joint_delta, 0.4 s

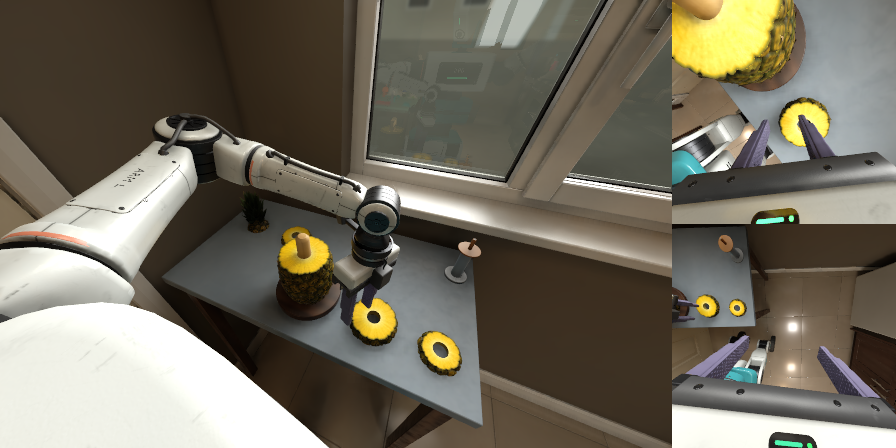R joints -21 140 47 88 -44 102 -147, 403 -283 413, 0 0 -100, 0 -100 0, 128. L joints 96 37 -106 111 95 -80 146, 383 145 63, -10 3 -99, 95 -28 -10, 54. Torso joints 395. Base. Head 33 40. Camera 142 45 524, 65 41 -64, 54 -84 0

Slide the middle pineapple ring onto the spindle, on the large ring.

L496493500496498501504500
